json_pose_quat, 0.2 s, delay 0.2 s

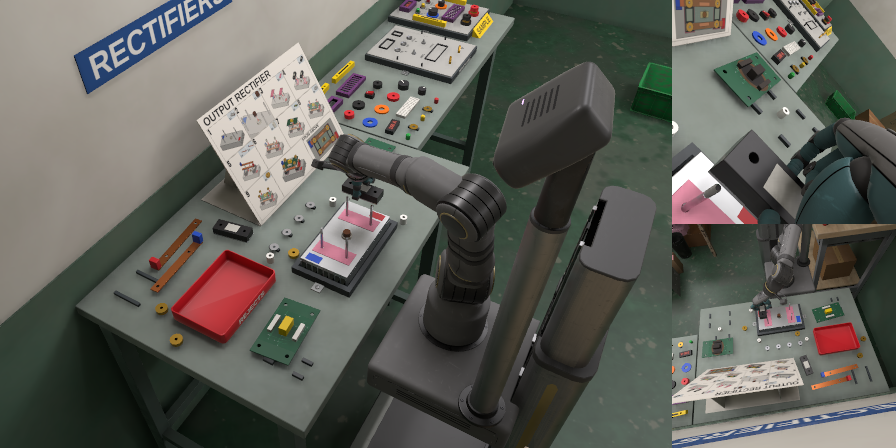R 356 -135 128, 0 0 -100, 1 -100 0, 18, tips 14 17 91, 14 59 92, 6 37 53. Base. Camera -82 774 1032, 35 -62 -71, -87 -49 0
{"arm": {"position": [0.356, -0.135, 0.128], "rotation": [0.001, -1.000, -0.003, -0.001], "gripper": 0.018, "thumb": [0.014, 0.017, 0.091], "index": [0.014, 0.059, 0.092], "middle": [0.006, 0.037, 0.053]}, "base": [0.000, 0.000, 0.000]}

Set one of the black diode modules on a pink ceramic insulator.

{"arm": {"position": [0.357, -0.121, 0.121], "rotation": [0.000, -1.000, -0.003, -0.001], "gripper": 0.003, "thumb": [0.014, 0.024, 0.088], "index": [0.015, 0.050, 0.088], "middle": [0.006, 0.037, 0.054]}}
